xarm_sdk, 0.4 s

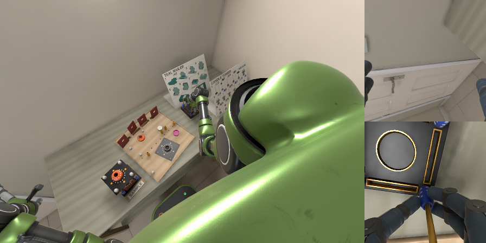R 522 -495 67, -7 0 -100, -96 -26 7, 8, tips 0 -14 146, 12 11 147, -12 12 147. L 524 426 301, 80 37 -47, -43 -20 -88, 126, tips 0 75 145, 12 -74 147, -12 -74 147. Base. Head -40 57. Camera 87 -45 901, 42 -34 -84, -64 -77 0
right.set_servo_cartesian([522.5, -494.6, 66.9, 176.3, 0.9, -75.0])
right.set_gripper_position(56)
right.move_thumb(0.0, -13.7, 145.6)
right.move_index(11.5, 11.1, 146.7)
right.move_middle(-11.5, 12.3, 147.3)
left.set_servo_cartesian([524.0, 426.4, 301.1, -118.2, 0.0, -65.4])
left.set_gripper_position(850)
left.move_thumb(0.0, 75.2, 145.4)
left.move_index(11.5, -74.1, 146.5)
left.move_middle(-11.5, -74.1, 146.5)
base.move(0.0, 0.0, 0.0)
head.move(-39.5, 57.3)

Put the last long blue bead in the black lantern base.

right.set_servo_cartesian([522.4, -494.6, 83.8, 176.3, 0.9, -75.0])
right.set_gripper_position(125)
right.move_thumb(0.0, -19.5, 145.2)
right.move_index(11.5, 18.1, 146.4)
right.move_middle(-11.5, 19.1, 147.0)
left.set_servo_cartesian([524.1, 426.2, 301.1, -118.2, 0.0, -65.4])
base.move(-0.1, 0.0, 0.0)
head.move(-39.4, 57.1)
